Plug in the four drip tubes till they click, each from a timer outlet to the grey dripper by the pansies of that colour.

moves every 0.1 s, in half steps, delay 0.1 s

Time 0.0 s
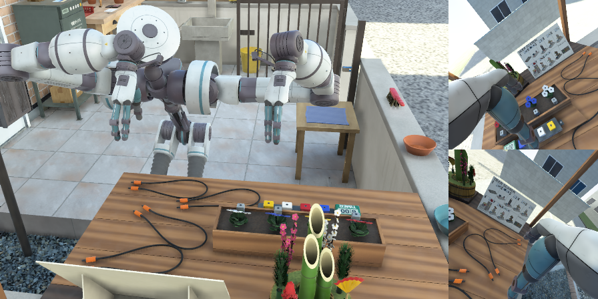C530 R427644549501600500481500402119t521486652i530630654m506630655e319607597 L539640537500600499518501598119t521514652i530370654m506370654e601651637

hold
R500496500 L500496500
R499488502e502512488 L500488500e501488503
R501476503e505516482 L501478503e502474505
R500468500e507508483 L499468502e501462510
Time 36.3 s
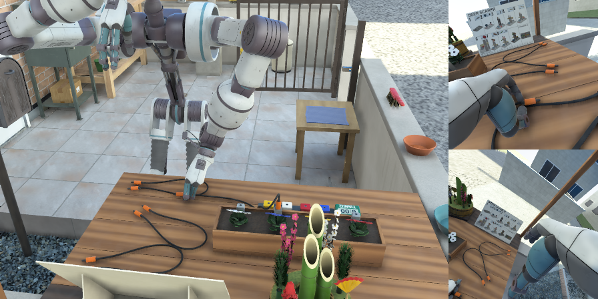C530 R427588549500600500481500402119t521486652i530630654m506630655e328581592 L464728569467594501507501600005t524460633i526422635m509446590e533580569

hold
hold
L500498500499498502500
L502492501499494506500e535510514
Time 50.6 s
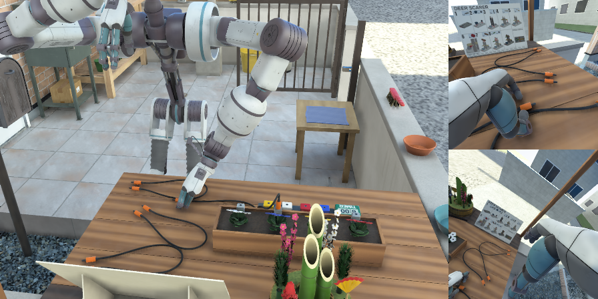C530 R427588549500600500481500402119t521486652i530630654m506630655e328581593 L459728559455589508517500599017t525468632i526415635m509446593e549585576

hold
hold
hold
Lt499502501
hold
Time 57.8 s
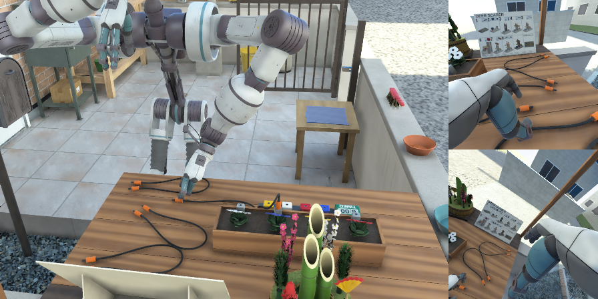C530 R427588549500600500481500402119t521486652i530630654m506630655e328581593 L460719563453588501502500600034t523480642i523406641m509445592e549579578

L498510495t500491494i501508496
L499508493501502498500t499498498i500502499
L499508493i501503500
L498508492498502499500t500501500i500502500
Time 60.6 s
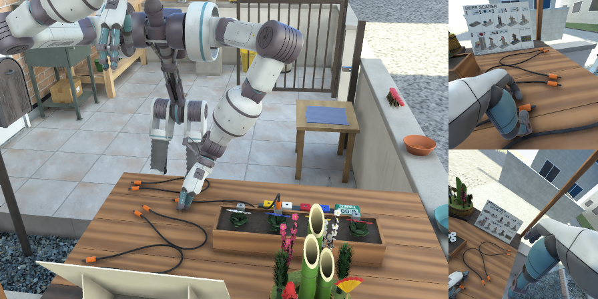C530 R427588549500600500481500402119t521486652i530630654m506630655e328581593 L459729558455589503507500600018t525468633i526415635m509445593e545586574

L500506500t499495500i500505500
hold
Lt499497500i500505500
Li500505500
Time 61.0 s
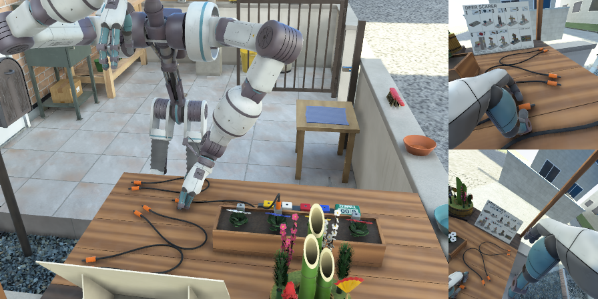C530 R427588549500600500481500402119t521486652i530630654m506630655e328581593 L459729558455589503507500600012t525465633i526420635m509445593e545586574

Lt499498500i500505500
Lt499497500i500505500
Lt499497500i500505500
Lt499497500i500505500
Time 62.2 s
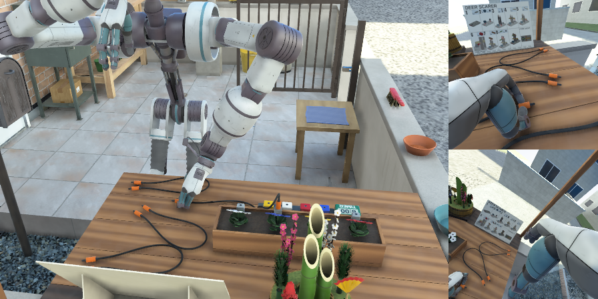C530 R427588549500600500481500402119t521486652i530630654m506630655e328581593 L459729558455589503507500600001t525459632i527431634m509446588e545586574

L500478496492506502500m500500496
L500452491485512503500t501488495m500500496
L504418484476518503500t501492496i502508496m500500496
L510396478470524502500t501495498i501505498m500500496
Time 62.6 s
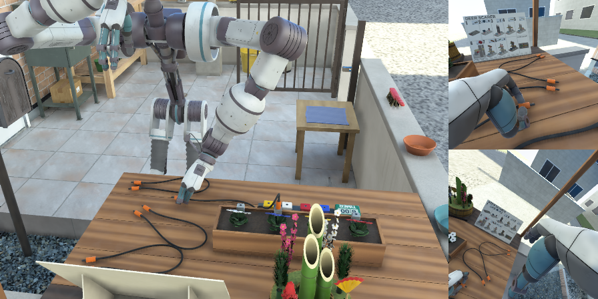C530 R427588549500600500481500402119t521486652i530630654m506630655e328581593 L459722556453589499513508599000t524459633i527431635m509446582e548584576

L520388472466524500500t501494497i501506497m500499497
L530392469465524497500t501492497i501507496
L543396466464522494500t501491496i502509495m500499499
L553402465464520492500t501489496i502510495
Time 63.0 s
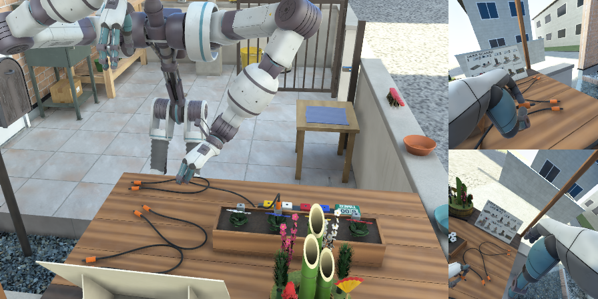C530 R427588549500600500481500402119t521486652i530630654m506630655e328581593 L464698549453587484530532590001t525459633i528431635m509445579e561570589

L564408466465518488500t501488495i502511494
L573414466465516486500
L581424468464512483500t501488494
L588432472465510481500
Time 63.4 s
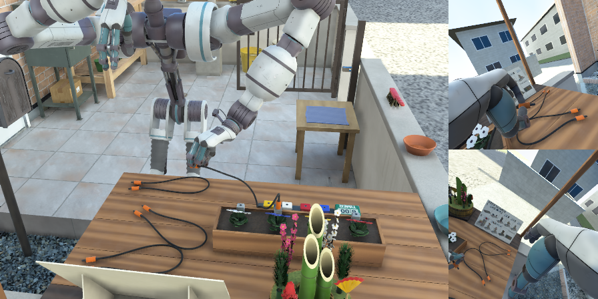C530 R427588549500600500481500402119t521486652i530630654m506630655e328581593 L478678541458584466545551573001t525459633i528431635m509445578e576560609

L594440473467508478500e530464580
L599448472468506476500e511460560
L603458474469504474500e501456548
L606466475469500474500e497460539
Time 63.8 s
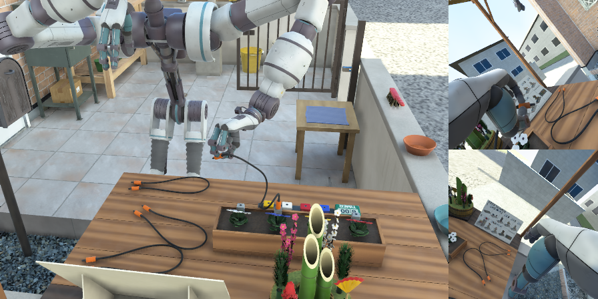C530 R427588549500600500481500402119t521486652i530630654m506630655e327581593 L499666534469579447558560556001t525459633i528431635m509445578e583553627

L610476477470498472500e496466532
L612486481473496470500e493474521
L613496484476492469500e496480516
L615504485479490468500e499490511
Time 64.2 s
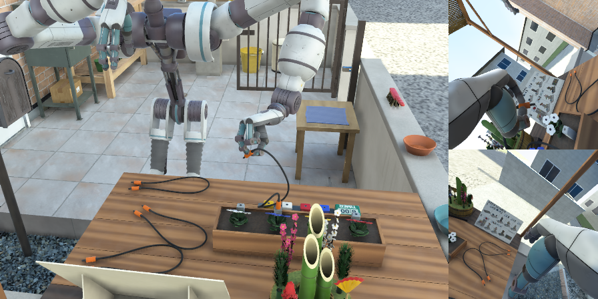C530 R427588549500600500481500402119t521486652i530630654m506630655e327581593 L524661529486570430569557544001t525459633i528431635m509445578e583546634

L614514486479490468500e503500506
L612524490481488467500e506510501
L610536493486484467500e508518498
L607544496488482467500e512526495
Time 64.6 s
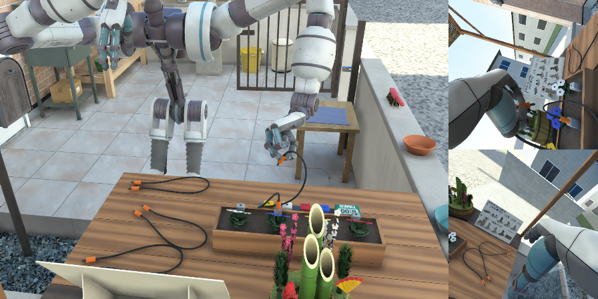C530 R427588549500600500481500402119t521486652i530630654m506630655e327581593 L549664525506560420578547541001t525459633i528431635m509445578e584546636

L600558499491480466500e516538491
L593568500495480468500e520548488
L585580503499478468500e520556484
L577588505503478470500e519562481
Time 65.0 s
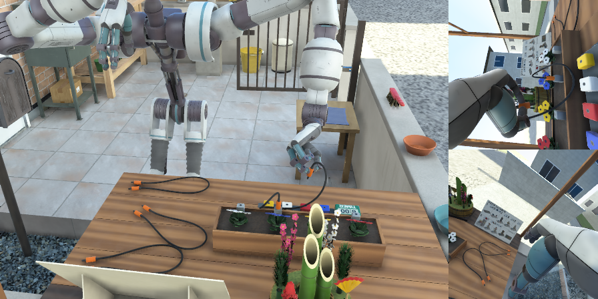C530 R427588549500600500481500402119t521486652i530630654m506630655e328581593 L571676525530550419581530549001t525459633i528431635m509445578e587554634

L560592507506478472500e518564480
L543586505509480475500e516562483
L527568505509484482500t502488494e510550485
L517548502508488489500
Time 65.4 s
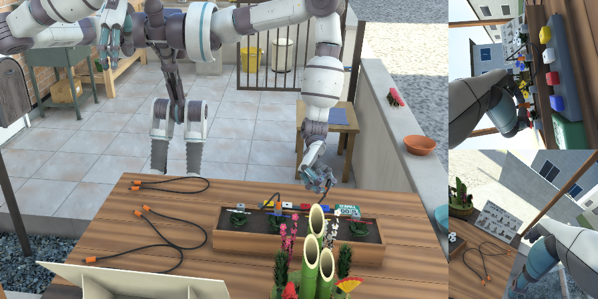C530 R427588549500600500481500402119t521486652i530630654m506630655e328581593 L584695526551545427578512562001t525459633i528431635m509445578e591568631

L506526501506492494500
L501512503
Lt502489495i501509495
Lt502493497i500506497m500499500
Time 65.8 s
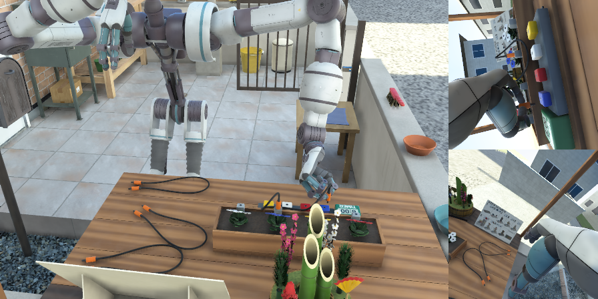C530 R427588549500600500481500402119t521486652i530630654m506630655e328581593 L586699526556545431575507566001t525459633i528431635m509445578e592573629

Lt501495497i499504498
Li500504498
hold
hold
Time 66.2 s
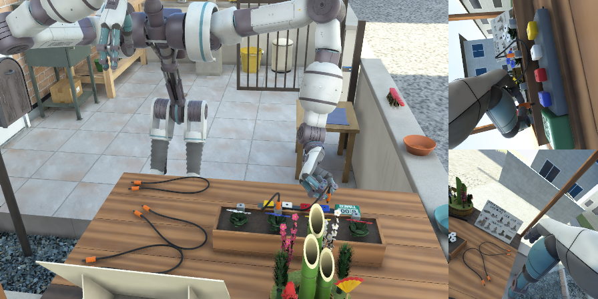C530 R427588549500600500481500402119t521486652i530630654m506630655e328581593 L586699526556545431575507566002t526459633i527430636m509444578e592573629

L498504499
L496510500
L493512501
L493512501
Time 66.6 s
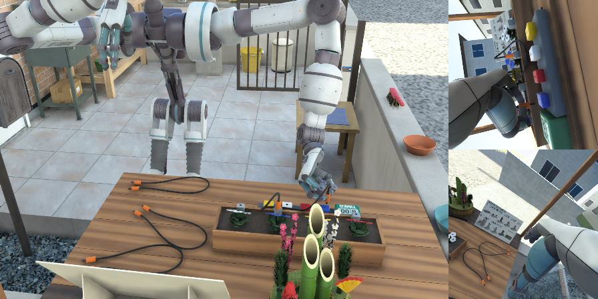C530 R427588549500600500481500402119t521486652i530630654m506630655e328581593 L586701526556546431575507566002t526459633i527430636m509444578e593574630

L494510499
L496508500
L497506501
L500506500
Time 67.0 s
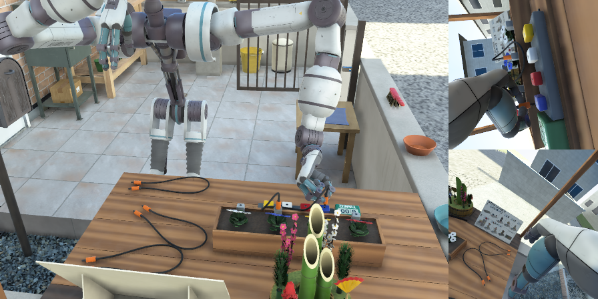C530 R427588549500600500481500402119t521486652i530630654m506630655e328581593 L584703526556545431575507566002t526459633i527430636m509444578e593576630

L500506500
L500506500
L500506500
L500506500
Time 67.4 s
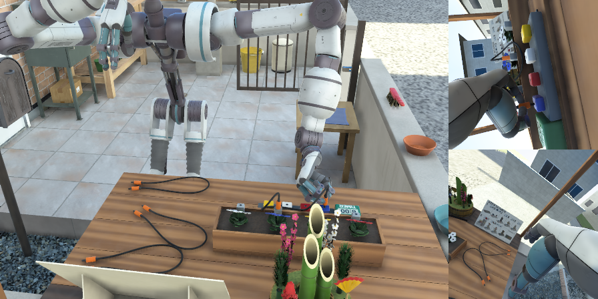C530 R427588549500600500481500402119t521486652i530630654m506630655e328581593 L584704526556545431575507566002t526459633i527430636m509444578e594578630

hold
Lt501494498i501506497
Lt501493498i501507497
Lt501492497i502508496
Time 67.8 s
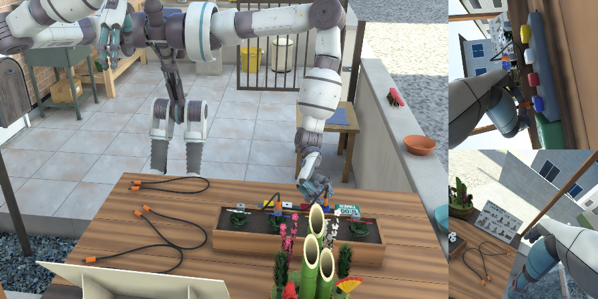C530 R427588549500600500481500402119t521486652i530630654m506630655e328581593 L584705526556545431575507566002t526459632i527430636m509444578e594579631

Lt501489495i502511494m500501501
Lt502481491i504518489m500501502
Lt504472484i506526482
L501506498499500502500t503474485i505523484m500499500
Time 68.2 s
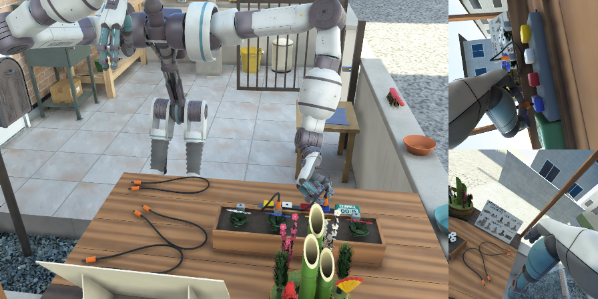C530 R427588549500600500481500402119t521486652i530630654m506630655e328581593 L584705526556546431575507566000t525459633i527431635m509445580e594579631

L501510498495500504500t504472483i506526481m500500499
L500514500494500508500m500500499
L502518501493500510500
L501518498494500508500
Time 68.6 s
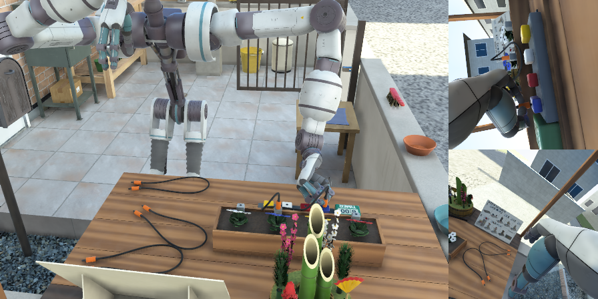C530 R427588549500600500481500402119t521486652i530630654m506630655e328581593 L584706526554545429575512565000t524458633i527431635m509444579e596582633

L501520498494500508500
L501524498494500508500
L501528498494500508500
L502528496494500508500
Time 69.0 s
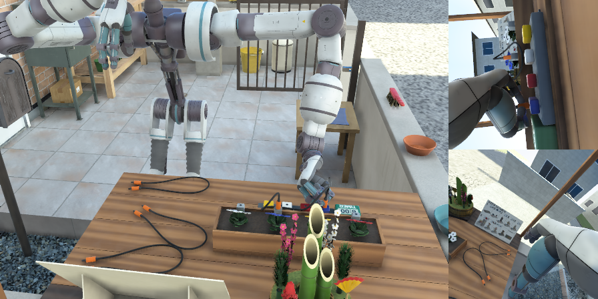C530 R426588550500600500481500402119t521486652i530630654m506630655e328581593 L585708527552545427574519565000t522458633i527431636m509444579e598588636

L502528496494500508500t506473483
L502528496494500506500
hold
L502522496
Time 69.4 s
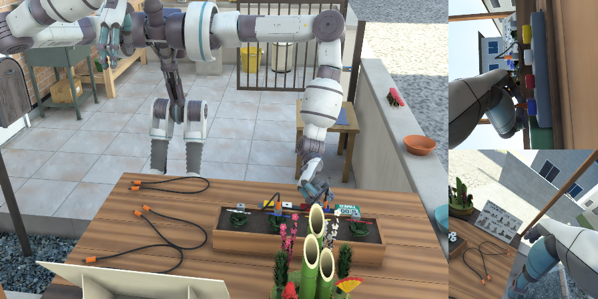C530 R426588550500600499481500402119t521486652i530630654m506630655e328581593 L584709527550544426573525564000t518457632i527430636m509444579e600593639

hold
Lt510474486i506526481
L502516496505500496500t509478489i505523484m500500499
L500512496509500491500t508482491i504520487
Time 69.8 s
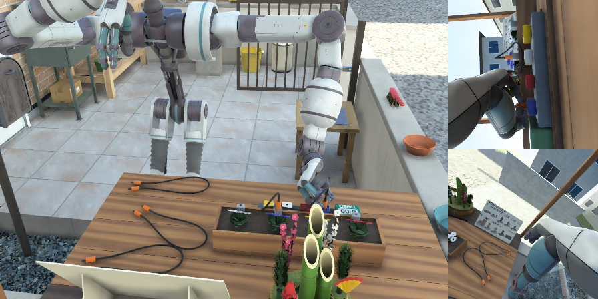C530 R426588550500600500481500402119t521486652i530630654m506630655e328581593 L584709527550544426573525564000t518457631i527430636m509444579e600593639

L500506496510500490500t508485494i504516490
L502502496511500488500t507488495i503514492
L501498498511500488500t506489496i502512493
L501496498511500488500t505489496i501511494
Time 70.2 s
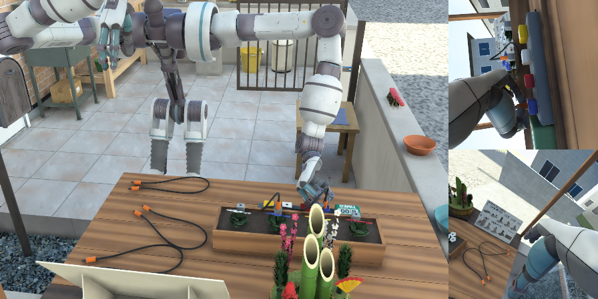C530 R426588549500600500481500402119t521486652i530630654m506630655e328581593 L584708526554545429574513565000t521459632i532431636m509444578e598587635

Lt503490496i498510494
L501496498
hold
Li502509495
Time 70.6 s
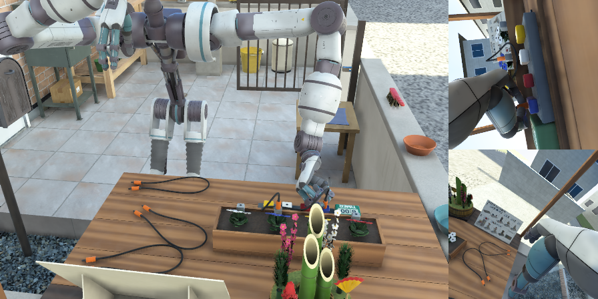C530 R427588549500600500481500402119t521486652i530630654m506630655e328581593 L584708526556546431575507566000t522459632i527431636m509444578e596584633

Lt502492497i502507496
Lt501497499i501503499
L500496500t500501500i499500500
Li499500500
L500498500t500501500i500499500
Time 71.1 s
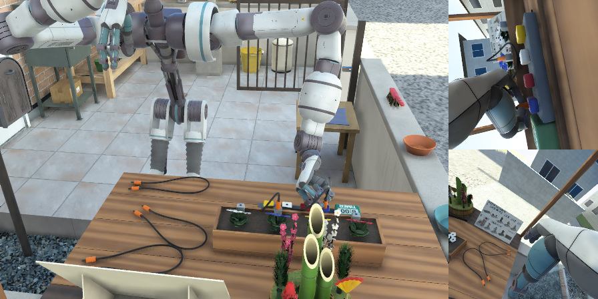C530 R427588549500600500481500402119t521486652i530630654m506630655e328581593 L584708526556546431575508566002t523460633i527430636m509444578e596584633

hold
Lt500503499i500498499
Lt500507500i498492499m500501504
L499500502t501509501i498486499m500502508
L499500502t501510502i498487500m500502509
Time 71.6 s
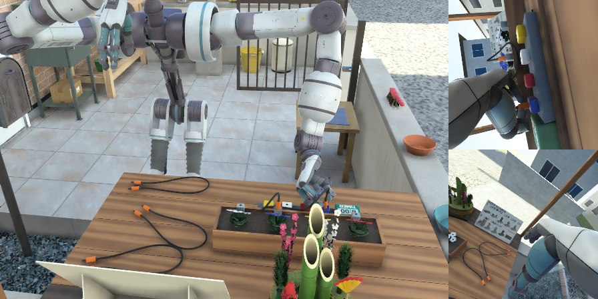C530 R427588549500600500481500402119t521486652i530630654m506630655e328581593 L584708526556546431575508566010t523465632i526424635m509445581e596583633

Lt501510501i499489500m500500508
Lt500510505i499491500m499499506e504506509
Lt497510511i498491506m499499504e512514525
Lt497509515i497491512e513518527
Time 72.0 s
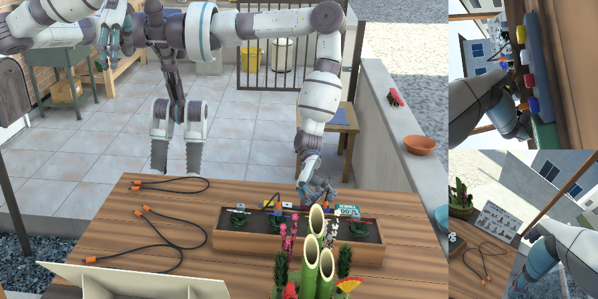C530 R427588549500600500481500402119t521486652i530630654m506630655e328581593 L584708527556546431575507566031t523478637i525409636m508446591e596584633

Lt499507513i498494514m500500501e513518530
Lt501505508i499498509m500500501e510516524
Lt501502503i500497505e510516524
Lt500499499i499497502e510516524
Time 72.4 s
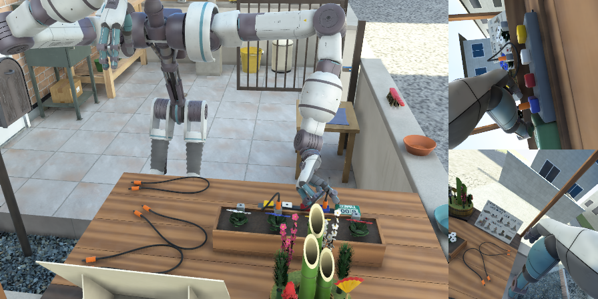C530 R427588549500600500481500402119t521486652i530630654m506630655e328581593 L584708527556546431575507566045t522488653i522400651m508446593e599587639

L497494501
L485486519503500511500t500500499e496472503
L469468533505500521500e485432490
L449444545506500531500t500501500e476398489
